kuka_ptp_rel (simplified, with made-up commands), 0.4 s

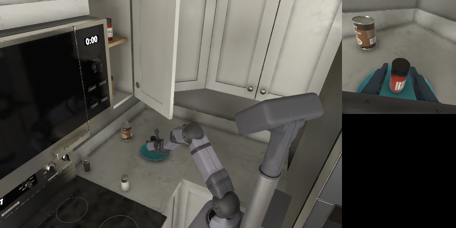R joints 21 46 97 31 -25 159, 670 -300 49, 70 -51 -50, -58 -81 0, 58. Torso joints 755. Camera -100 659 996, 48 -71 -51, -81 -58 5

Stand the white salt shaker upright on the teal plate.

PTP_REL {A1 -2.08, A2 -9.42, A3 12.79, A4 0.53, A5 -2.44, A6 0.31}
